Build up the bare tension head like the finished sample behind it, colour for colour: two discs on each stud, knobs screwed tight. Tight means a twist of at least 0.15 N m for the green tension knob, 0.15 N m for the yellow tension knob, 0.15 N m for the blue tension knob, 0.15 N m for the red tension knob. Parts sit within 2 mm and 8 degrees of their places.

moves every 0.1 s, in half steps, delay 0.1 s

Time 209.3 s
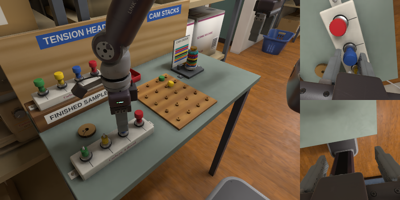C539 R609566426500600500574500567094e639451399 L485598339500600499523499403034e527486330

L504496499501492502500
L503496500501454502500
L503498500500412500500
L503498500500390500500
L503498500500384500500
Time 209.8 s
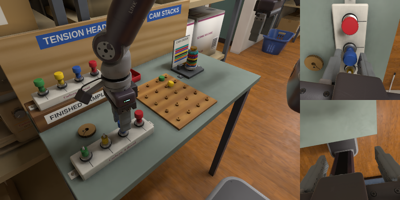C539 R609566426500600500574500567094e639451399 L485598339500600500561500420034e527486330

L502498499500384500500
L502498499500384500500
L503498500498384501500
L503498500498384501500
L503498500500386500500
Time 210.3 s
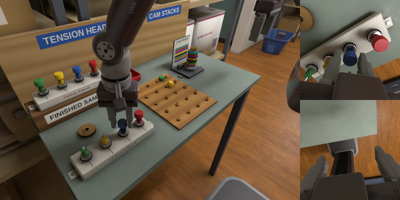C539 R609566425500600500574500567094e639451399 L485598339500600500599500512034e527486330

L502496499500384500500
L503498498500384500500
L503498500500384500500
L503498500500386500500
L503496500500386500500
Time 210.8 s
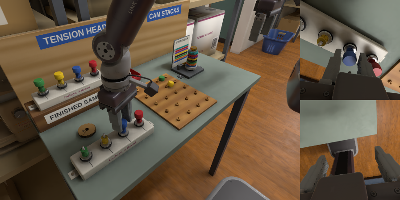C539 R609566425500600500574500567094e639451399 L485598339500600500540500592034e527486330

L502498499500384500500
L502498499498384501500
L503498500498384501500
L503498500501384502500
L504498499501384502500
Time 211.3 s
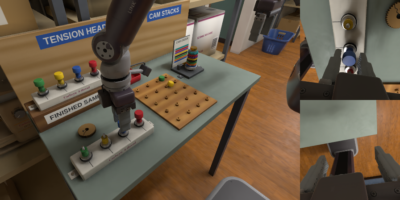C539 R609566426500600500574500567094e639451399 L485598339500600499441501581034e527486330

L503498498500384500500
L503496500500386500500
L501498502498384501500
L503498500498384501500
L503498500500384500500
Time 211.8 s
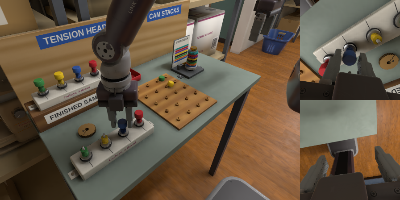C539 R609566426500600500574500567094e639451399 L485598339500600500400500490034e527486330

L502496499501384502500
L502498499498392501500
L503498500498432501500
L503498500500474500500
hold
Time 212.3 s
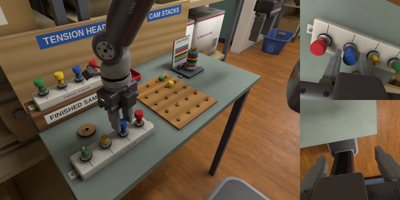C539 R609566425500600500574500567094e639451399 L485598339500600500439500421034e527486330

L502498499500500500486
hold
hold
hold
L503496500501508502500
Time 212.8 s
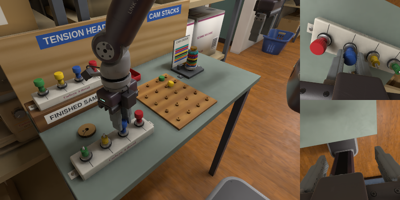C539 R609566426500600500574500567094e639451399 L485598339500600500440500420025e527486330

L503498500501546502494
L503498500500588500500
L503498500500612500500
L502498499500616500500
L502498499500614500500
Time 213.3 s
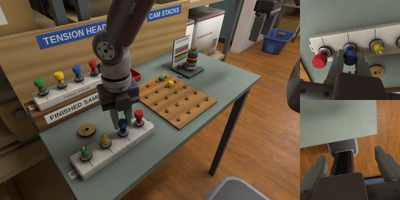C539 R609566426500600500574500567094e639451399 L485598339500600500404500471025e527486330

L502498499500614500500
L502498499500616500500
L502498499500616500500
L502498499500616500500
L500498500500616500500
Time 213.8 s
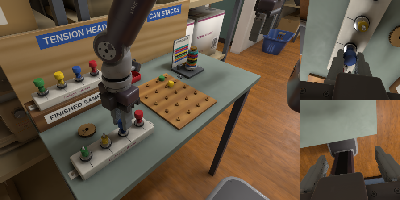C539 R609566426500600500574500567094e639451399 L485598339500600500426500567025e527486330

L500498500500616500500
L500498500500616500500
L500498500499616498500
L500498500499616498500
L500498500500616500500
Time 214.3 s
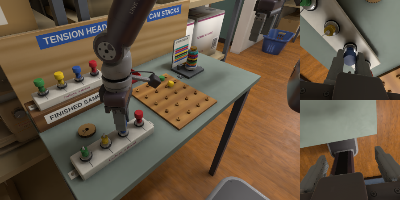C539 R609566425500600500574500567094e639451399 L485598339500600500521500598025e527486330

L500498500500616500500
L501498502500616500500
L501498502500616500500
L501498502502616499500
L501498502502616499500
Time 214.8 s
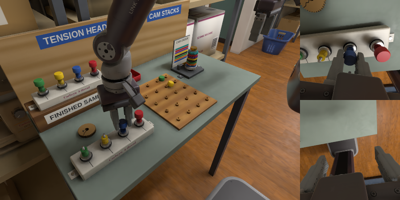C539 R609566425500600500574500567094e639451399 L485598338500600499595501532025e527486330

L501498502502616499500
L501498502500616500500
L502498503500614500500
L502498503500614500500
L502498503502616499500
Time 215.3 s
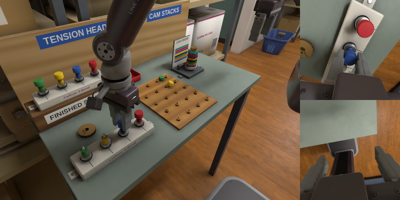C539 R609566425500600500574500567094e639451399 L485598338500600500576500435025e527486330

L504498502502608499500
L504498502500570500500
L503498500500528500500
hold
hold
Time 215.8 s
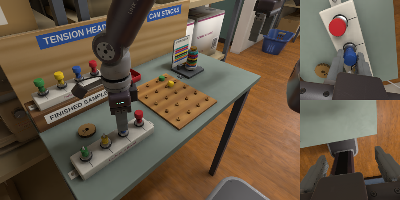C539 R609566425500600500574500567094e639451399 L485598339500600500523500403025e527486330

L503496500500500500510
L504496502500500500509
hold
L504498499
L503498498500492500500
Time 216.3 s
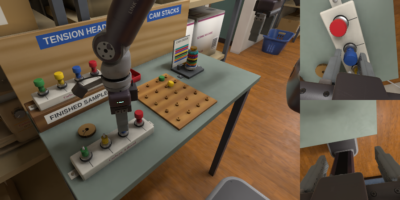C539 R609566426500600500574500567094e639451399 L485598339500600500523500403034e527486330

L502498499500454500500
L502498499500412500500
L503498500500388500500
L503498500498384501500
L503498500498384501500
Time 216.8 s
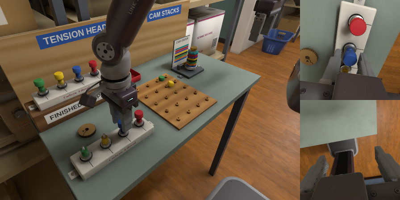C539 R609566426500600500574500567094e639451399 L485598339500600500576500435034e527486330

L503498500500384500500
L502498499500384500500
L502498499500384500500
L503498500498384501500
L503496500498386501500
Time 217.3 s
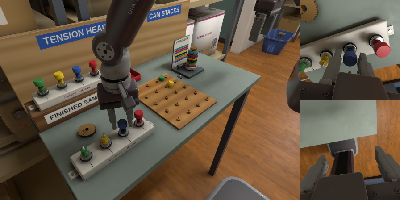C539 R609566426500600500574500567094e639451399 L485598339500600500595500532034e527486330

L503496500500384500500
L502498499501384502500
L502498499500384500500
L503498500500384500500
L503498500500386500500
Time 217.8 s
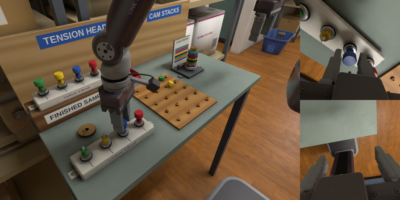C539 R609566426500600500574500567094e639451399 L485598339500600500520500598034e527486330

L504498499498386501500
L502496499498384501500
L503496500501384502500
L503498500501384502500
L502498499500384500500
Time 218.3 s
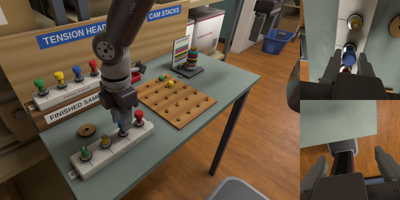C539 R609566426500600500574500567094e639451399 L485598339500600500426500567034e527486330

L502498499500384500500
L503498500498384501500
L503498500498384501500
L503496500500386500500
L502498499501386502500
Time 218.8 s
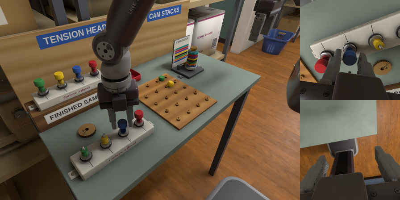C539 R609566426500600500574500567094e639451399 L485598339500600499405500470034e527486330

L502498499500392503500
L503498500498430501500
L503496500500472500500
hold
L502498499500502500486
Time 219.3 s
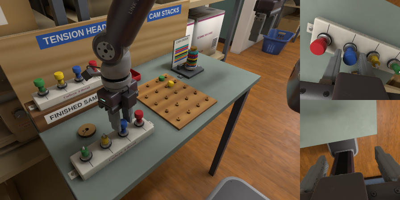C539 R609566426500600500574500567094e639451399 L485598339500600500440500420034e527486330

L503498500500502500500
hold
hold
L503498500500508500500
L503498500500546500495
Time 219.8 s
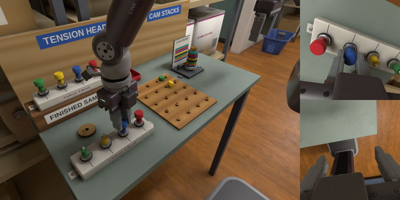C539 R609566425500600500574500567094e639451399 L485598339500600500439500421024e527486330

L503498500500588500500
L503498500500610500500
L502498499500614500500
L502498499502616499500
L502498499502616499500
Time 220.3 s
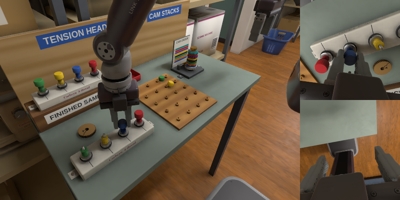C539 R609566426500600500574500567094e639451399 L485598339500600499400500491024e527486330

L502498499500616500500
L502498499500616500500
L502498499500616500500
L500498500500616500500
L500498500500616500500
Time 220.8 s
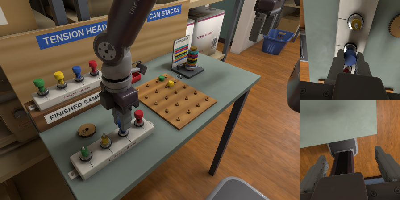C539 R609566426500600500574500567094e639451399 L485598339500600500442500581024e527486330

L500498500500616500500
L500498500500616500500
L500498500500614500500
L500498500500614500500
L500498500500616500500
